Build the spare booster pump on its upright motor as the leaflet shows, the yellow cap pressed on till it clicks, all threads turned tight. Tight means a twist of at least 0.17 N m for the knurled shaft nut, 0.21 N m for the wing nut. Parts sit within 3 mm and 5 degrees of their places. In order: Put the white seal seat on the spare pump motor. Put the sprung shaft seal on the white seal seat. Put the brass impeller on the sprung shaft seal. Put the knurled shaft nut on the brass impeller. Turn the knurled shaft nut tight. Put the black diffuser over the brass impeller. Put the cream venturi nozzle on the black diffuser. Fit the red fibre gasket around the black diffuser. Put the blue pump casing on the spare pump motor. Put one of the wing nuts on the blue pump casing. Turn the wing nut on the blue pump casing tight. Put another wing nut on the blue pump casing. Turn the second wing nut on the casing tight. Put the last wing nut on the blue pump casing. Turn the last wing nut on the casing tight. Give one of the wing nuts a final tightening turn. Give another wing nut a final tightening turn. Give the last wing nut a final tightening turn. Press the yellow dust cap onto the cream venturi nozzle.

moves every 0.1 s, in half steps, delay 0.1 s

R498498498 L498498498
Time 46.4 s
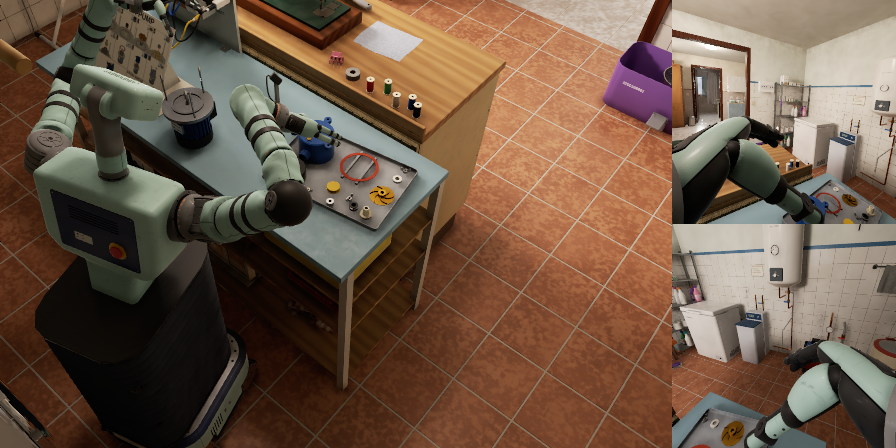C552 R488762529545571554578498438081t513490603i518589604m503590605e473736450 L398743609567555450428531437081t513510603i518411604m503411605e311787604

R498490496e490486497 L498490496e492488499
R497476492e467458488 L496474494e479464491
R495460490502500500500e455432483 L494458492502500500500e473442486
R493448490e453420487 L493448490e477432481
R496442494e453420493 L496444494e485432483
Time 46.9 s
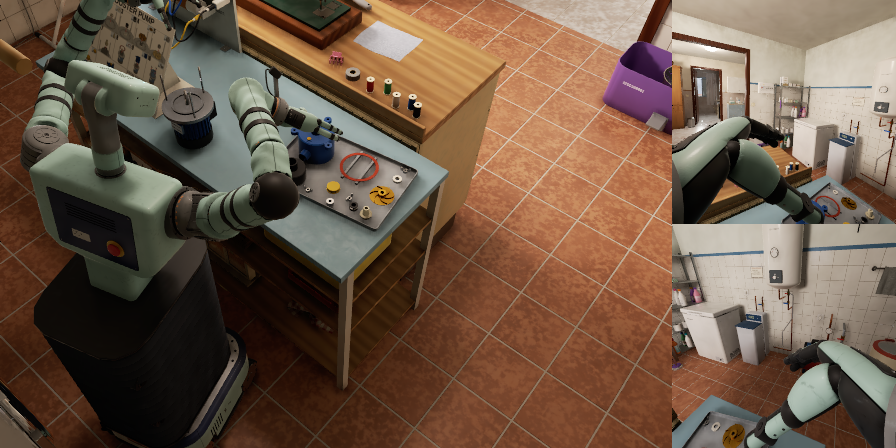C552 R487754528545571554578498437081t513490603i518589604m503590605e463723446 L397734608567555450428531438081t513510603i518411604m503411605e306775601

R500452498e466430498 L498452500e491442485
R502460502e476438502 L502460502e493450486
R502460502e478440503 L502462502e495452486
R500460500e486444503 L500462502e495456486
R498460498e496448504 L498462500e497456486
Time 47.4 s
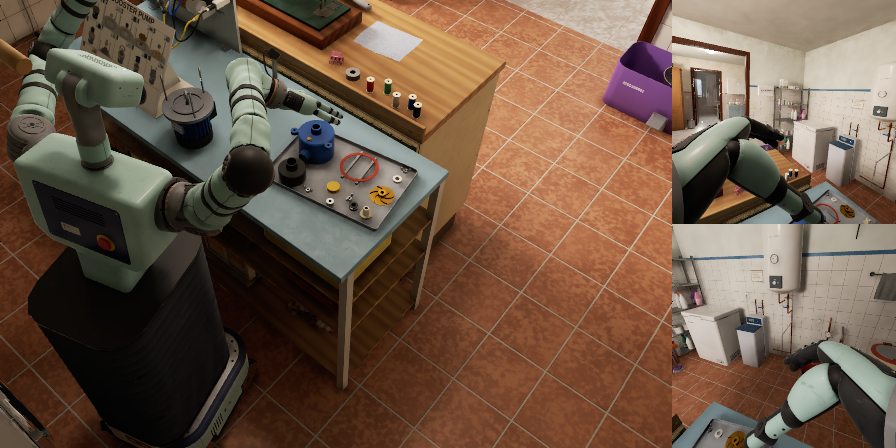C552 R488742528545571554578498437081t513490603i518589604m503590605e455705446 L397722609567555450428531438081t513510603i518411604m503411605e304760597

R498464498e503452508 L500466500e495458488
R500476500e505458510 L500476500e495466488
R502492502e505476510 L500492502e498484494
Re504496506 L500500504498500500500
L500498502
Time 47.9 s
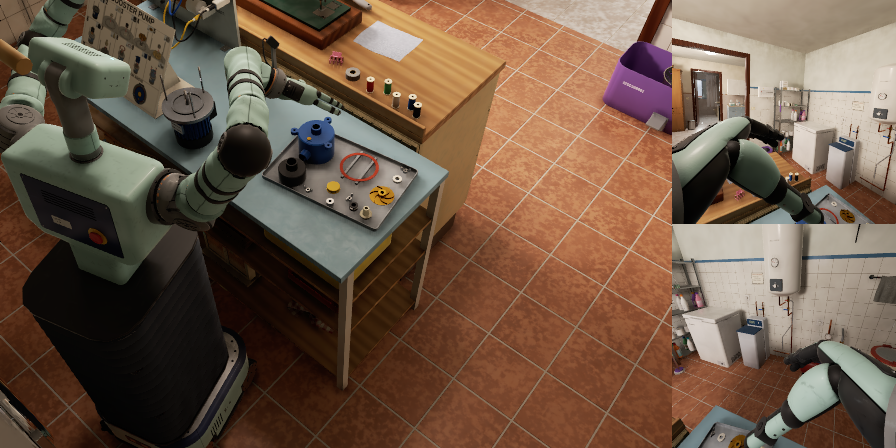C552 R488737529545571554578498438081t513490603i518589604m503590605e456697447 L397718609567555450428531438081t513510603i518411604m503411605e303753595

R498494498500500500500 L500494498
R498494496
hold
hold
Li501500500m501500500
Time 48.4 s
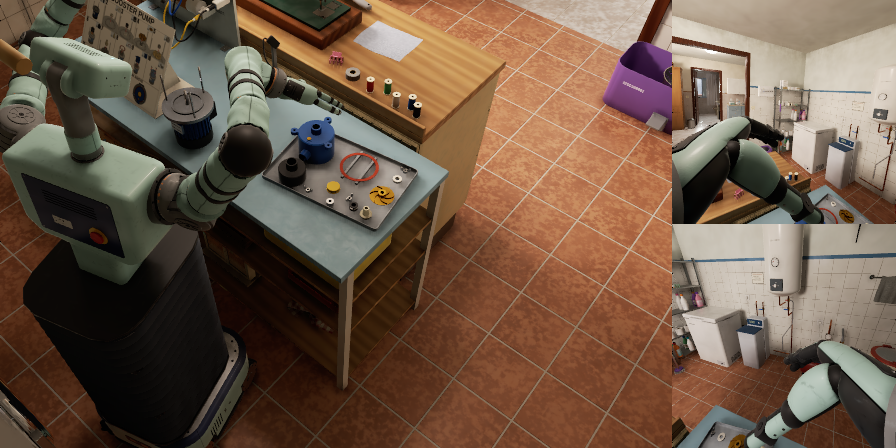C552 R488737529545571554578498438081t513490603i518589604m503590605e456697447 L398718609567555450428531437081t513510603i518411604m503411605e303753595

Li502500500
Lm502500500
hold
hold
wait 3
B501495495
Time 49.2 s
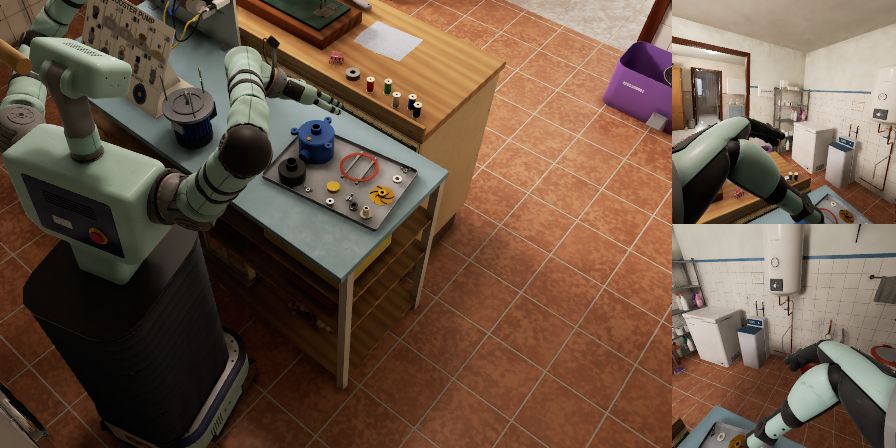C552 R488737529545571554578498438081t513490603i518589604m503590605e456697447 L398718609567555450428531437081t513510603i520411604m506411605e303753595

B503486487
B505476478
B506467468
B507459460
B509451454
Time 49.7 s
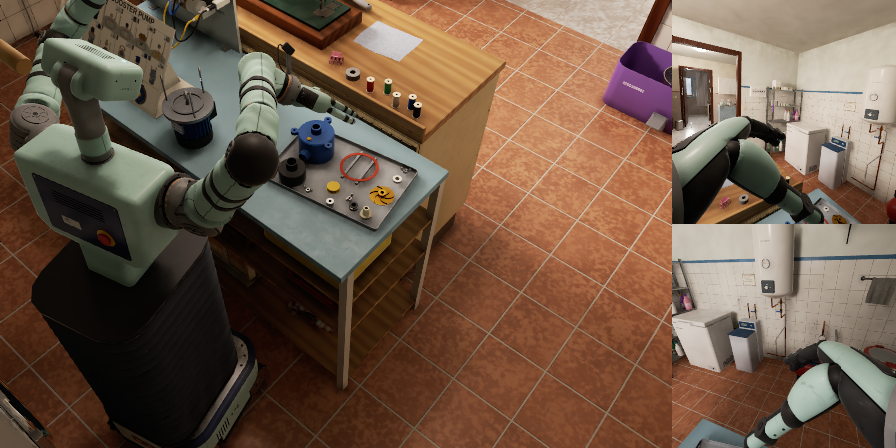C552 R503737516549571550573498431081t513490603i518589604m503590605e467697434 L419718604563554444423531443081t513510603i520411604m506411605e330753596

B510445448
B510441443
B510437440
B510435438
B510434437
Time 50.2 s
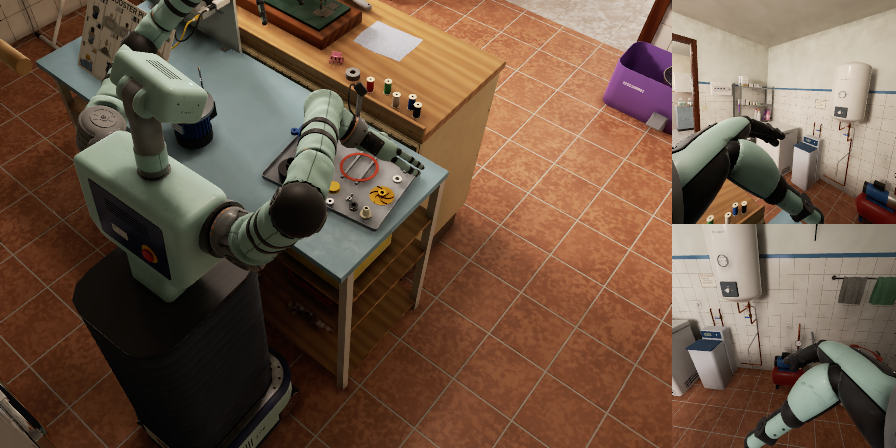C552 R538737476559571539556498417081t513490603i518589604m503590605e485697402 L475718579549554432413531461081t513510603i520411604m506411605e387753591

B510436439
B510439442
B510443446
B509449451
B507456458
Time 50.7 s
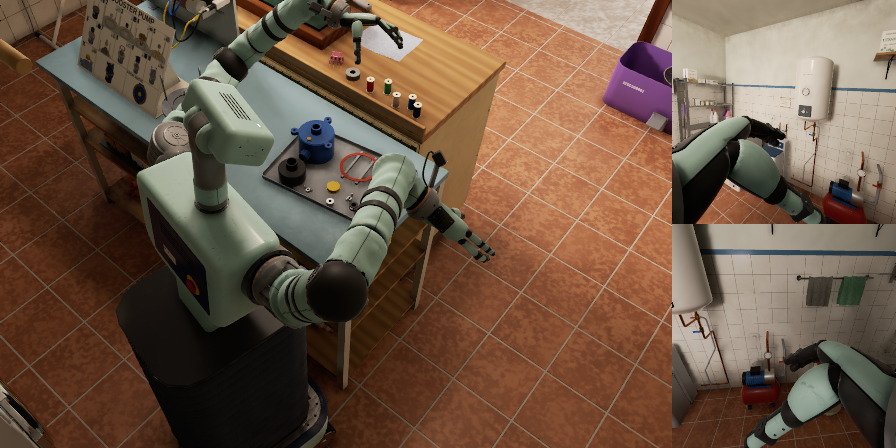C552 R566737425566571525537499407081t513490603i518589604m503590605e497697367 L528718539533555423406530482081t513510603i520411604m506411605e442753573

B506464465
B505473474
B504482483
B502492492
hold
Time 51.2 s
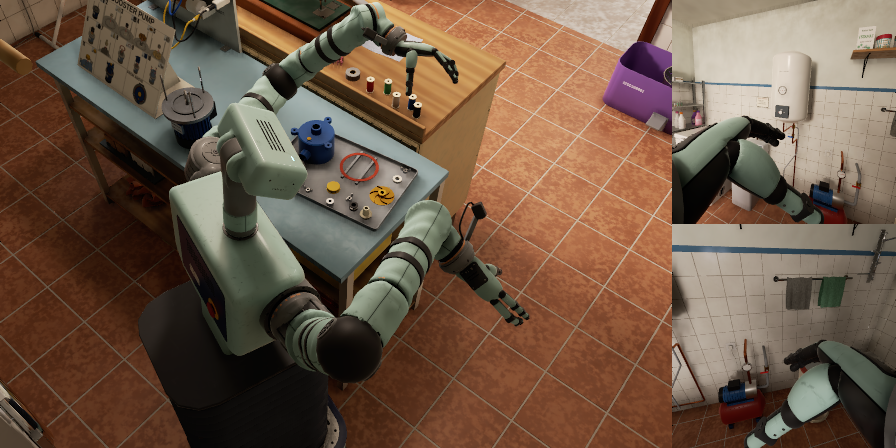C552 R574737399568571518527499404081t513490603i518589604m503590605e499697353 L548718517525555420405531492081t513510603i520411604m506411605e462753562

hold
hold
hold
hold
hold
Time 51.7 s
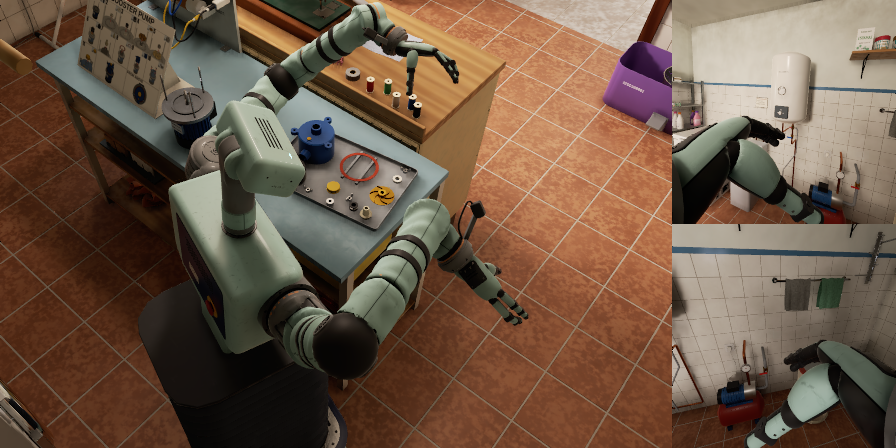C552 R573737400568571517527498404081t513490603i518589604m503590605e499697353 L547718519525554420405531492081t513510603i520411604m506411605e462753562

hold
hold
L495490508504498496500t500499500i500504501m500502500
L495488518509498491500t500493501i500510501m500507500
L494520532519496487500t500488501i500514501m500512500
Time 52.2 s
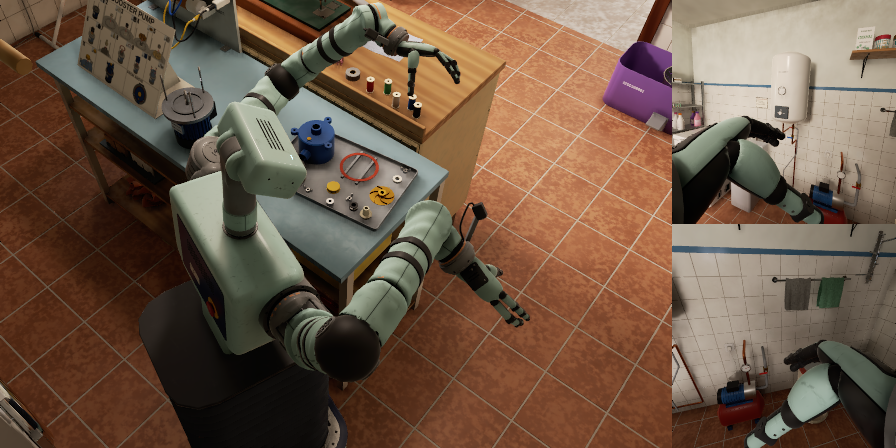C552 R573737400568571518527498404081t513490603i518589604m503590605e499697353 L547717520527556421406533492081t513509604i520414605m506412605e462752562

L493556545527492484500t500485501i500512500m500512500
L491574553529488486500t500488500i500511500m500512500
L492582557529488490500t500488500i500510500m500512500
L491584555530488494500t500494500i500504500m500510500
L493586551530486498500t500495500i500504500m500505500
